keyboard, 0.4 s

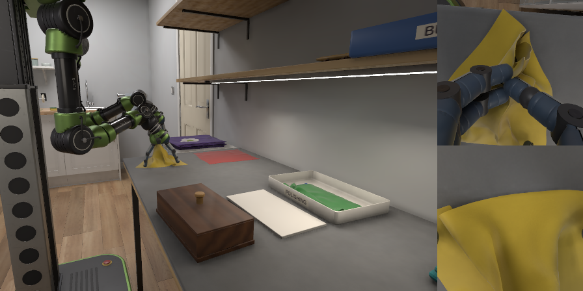R -264 329 1225, 5 100 1, -97 5 -24, 126, tips 0 -75 145, 12 74 146, -12 73 147. L -311 257 1377, 6 100 3, 91 -7 41, 0, tips 0 3 144, 12 -6 146, -12 -7 145. Base. Camera 1147, 0 20 98, 100 -1 0

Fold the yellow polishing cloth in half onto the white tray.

R> a12 r1 s1 middle 0 1 0
